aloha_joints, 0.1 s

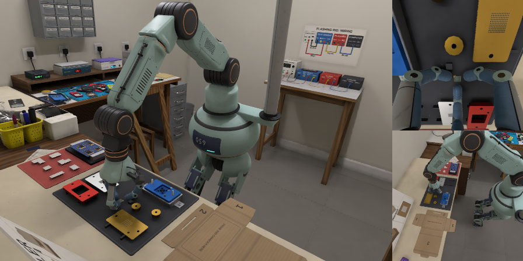R joints -4 45 85 -1 41 35, 548 41 1, 0 0 -100, 86 -50 0, 25, tips 0 -21 133, 18 10 133, -18 10 133. Torso joints 255. Base. Camera 929 559 514, -75 -52 -41, -59 80 6
[-0.071, 0.783, 1.487, -0.015, 0.718, 0.610, 0.18, 0.000, -0.021, 0.133, 0.018, 0.010, 0.133, -0.018, 0.010, 0.133, 0.255, 0.000, 0.000, 0.000]

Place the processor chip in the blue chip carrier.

[-0.072, 0.788, 1.485, -0.015, 0.715, 0.611, 0.18, 0.000, -0.021, 0.132, 0.018, 0.010, 0.133, -0.018, 0.010, 0.133, 0.255, 0.000, 0.000, 0.000]
